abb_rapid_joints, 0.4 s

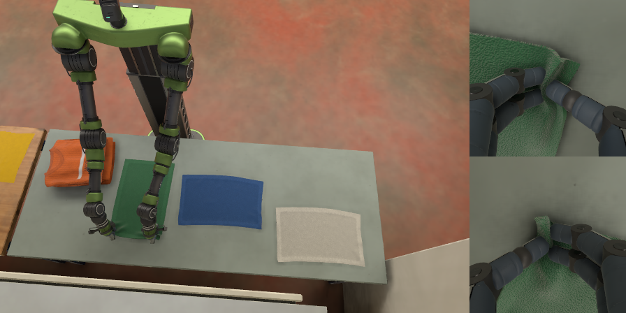R joints -7 40 34 23 -38 144, 728 -115 816, 0 0 -100, -87 -49 0, 0, tips 0 -7 141, 12 10 144, -12 7 143. L joints -11 37 40 -17 -38 -153, 721 111 816, 1 0 -100, 100 9 1, 0, tips 0 7 141, 12 -9 144, -12 -9 144. Torso joints 693. Base. Camera 1009 541 2599, -40 -2 -91, -9 100 2
T_ROB_R: MoveAbsJ [-7.0,39.7,34.5,22.9,-38.3,144.1], vmax, fine, tool0;
T_ROB_R: g_MoveTo 0.0;
T_ROB_R: Set_thumb [0.0,-7.4,140.8];
T_ROB_R: Set_index [11.5,9.8,143.9];
T_ROB_R: Set_middle [-11.5,7.1,143.4];
T_ROB_L: MoveAbsJ [-11.5,36.8,39.6,-17.3,-38.4,-153.1], vmax, fine, tool0;
T_ROB_L: g_MoveTo 0.0;
T_ROB_L: Set_thumb [0.0,6.6,140.5];
T_ROB_L: Set_index [11.5,-9.5,143.8];
T_ROB_L: Set_middle [-11.5,-9.5,144.0];
Set_torso [692.9];
Set_base [0.0,0.0,0.0];

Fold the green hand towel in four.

T_ROB_R: MoveAbsJ [-7.0,34.3,46.6,20.5,-44.7,147.2], vmax, fine, tool0;
T_ROB_R: Set_thumb [0.0,8.6,132.8];
T_ROB_R: Set_index [11.5,-4.3,137.7];
T_ROB_R: Set_middle [-11.5,-4.0,138.2];
T_ROB_L: MoveAbsJ [-11.6,33.6,47.8,-16.0,-43.6,-155.2], vmax, fine, tool0;
T_ROB_L: Set_thumb [0.0,-7.6,133.3];
T_ROB_L: Set_index [11.5,4.3,137.7];
T_ROB_L: Set_middle [-11.5,4.0,137.9];
Set_base [-0.1,0.0,0.0];
